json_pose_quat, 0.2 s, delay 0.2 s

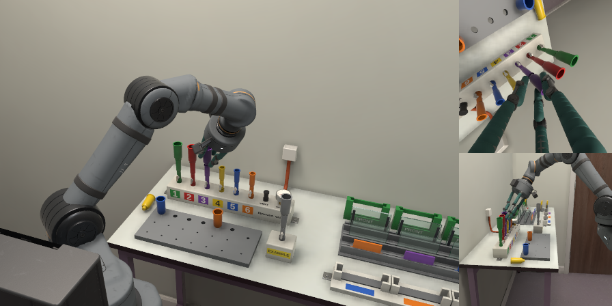R 635 0 993, 44 43 -79, -34 89 30, 31. Base. Camera -390 -394 1641, 82 27 -50, 32 -95 2
{"arm": {"position": [0.635, 0.000, 0.993], "rotation": [0.260, -0.125, 0.937, 0.196], "gripper": 0.031}, "base": [0.000, 0.000, 0.000]}

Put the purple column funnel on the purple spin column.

{"arm": {"position": [0.635, 0.000, 0.986], "rotation": [0.260, -0.125, 0.937, 0.194], "gripper": 0.018}}
